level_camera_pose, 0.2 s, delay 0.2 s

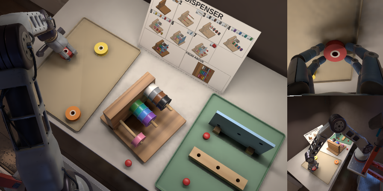R -342 1097 645, 11 98 14, -77 -1 64, 49, tips 19 -33 146, 18 33 146, -18 32 146, -18 -33 146. Base. Camera 1124, -1 93 37, 100 1 0
R414774411511598514423499564049t500500500i500500500m500500500r500500500 B500500500

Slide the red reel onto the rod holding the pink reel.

R414775411511598514423499564037t500507499i500489498m500489498r500511498
